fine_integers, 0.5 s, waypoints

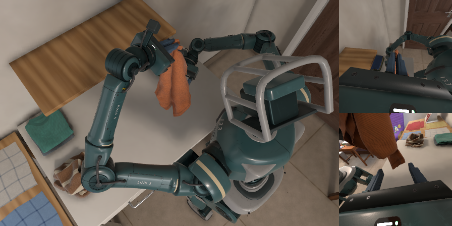R 399 5 973, -30 90 -32, 95 32 0, 69. L 357 65 1331, 13 -88 -46, -97 0 -26, 5. Base. Camera 4 403 1891, 32 -30 -90, -67 -74 1
39898,484,97281,-11562,-16147,-8341,6858,35688,6545,133130,14950,-17372,11743,520,0,0,0

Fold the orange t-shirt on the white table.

38353,4976,95760,-11560,-16149,-8349,6196,35696,6566,133112,14950,-17365,11752,678,-2,10,-1
